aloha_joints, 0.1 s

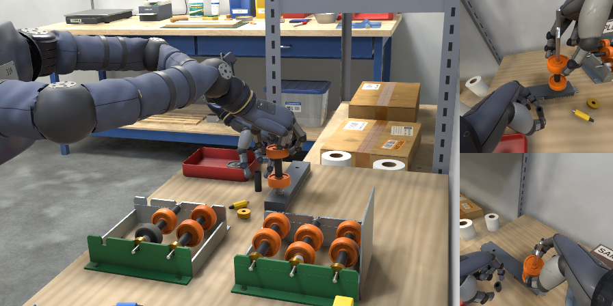R joints 89 14 -90 74 62 -52 73, 676 72 129, 2 39 -92, 100 7 6, 46, tips 14 14 125, 24 74 126, 6 75 125, -10 42 56, -22 41 51. L joints 77 48 -90 98 57 -43 75, 622 143 44, 3 -45 -89, -100 -7 1, 15, tips 15 -24 125, 15 -66 126, 6 -44 74, -10 -40 66, -21 -39 60. Torso joints 627. Base. Camera 805 -1070 523, -19 92 -33, 98 18 -4
[1.352, 0.846, -1.563, 1.705, 0.997, -0.744, 1.305, 0.16, 0.015, -0.024, 0.125, 0.015, -0.066, 0.126, 0.006, -0.044, 0.074, -0.010, -0.040, 0.066, -0.021, -0.039, 0.060, 1.550, 0.237, -1.570, 1.284, 1.074, -0.900, 1.276, 0.48, 0.014, 0.014, 0.125, 0.024, 0.074, 0.126, 0.006, 0.075, 0.125, -0.010, 0.042, 0.056, -0.022, 0.041, 0.051, 0.627, 0.000, 0.000, 0.000]

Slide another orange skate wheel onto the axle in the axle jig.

[1.349, 0.841, -1.572, 1.704, 0.983, -0.738, 1.318, 0.08, 0.015, -0.029, 0.125, 0.016, -0.058, 0.126, 0.006, -0.044, 0.074, -0.010, -0.040, 0.066, -0.021, -0.039, 0.060, 1.550, 0.312, -1.565, 1.342, 1.081, -0.899, 1.252, 0.61, 0.014, 0.007, 0.125, 0.024, 0.083, 0.126, 0.006, 0.083, 0.125, -0.010, 0.041, 0.058, -0.022, 0.040, 0.052, 0.627, 0.000, 0.000, 0.000]
